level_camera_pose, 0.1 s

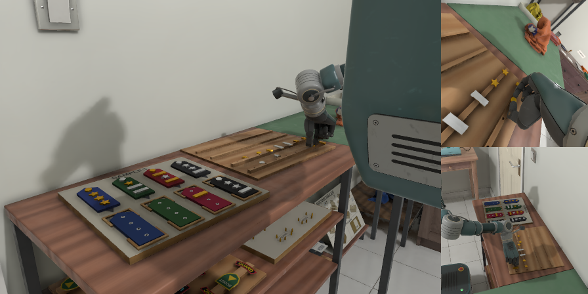R 284 311 975, 0 100 0, 60 0 80, 3, tips 18 33 107, 19 58 109, 7 43 66, -10 40 58, -21 40 53. Base. Camera 1175, 0 30 95, 100 1 0
R571578494500600500560500580003t500500500i500500500m500500500r500500500l500500500 B500500500

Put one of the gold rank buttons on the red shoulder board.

R571576494500600500560500580000t500505497i502492496m500500498r500501499l500501498
